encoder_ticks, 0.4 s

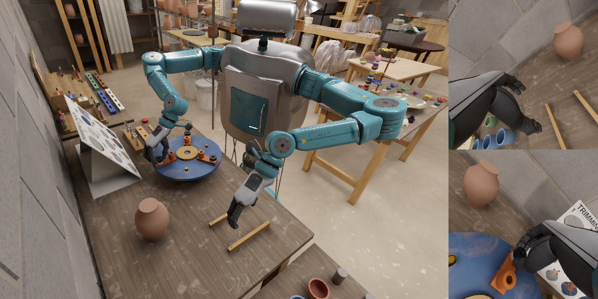R joints 97 31 -104 106 47 -77 95, 544 -124 120, 1 0 -100, 98 -18 1, 23, tips 15 28 124, 24 65 126, 6 66 126. L joints 111 60 -112 107 63 -54 58, 557 301 171, -1 -1 -100, -100 0 1, 78, tips 15 0 124, 24 -93 125, 6 -93 125. Torso joints 294. Base. Camera 910 509 706, -61 -50 -61, -65 76 3
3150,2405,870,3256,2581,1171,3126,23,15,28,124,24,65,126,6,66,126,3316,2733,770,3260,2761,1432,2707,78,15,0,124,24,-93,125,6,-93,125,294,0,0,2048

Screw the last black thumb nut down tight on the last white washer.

3120,2216,916,3028,2730,851,3556,8,16,39,121,23,59,124,6,59,123,3318,2735,770,3263,2762,1431,2707,78,15,0,124,24,-94,125,6,-93,125,293,0,0,2048
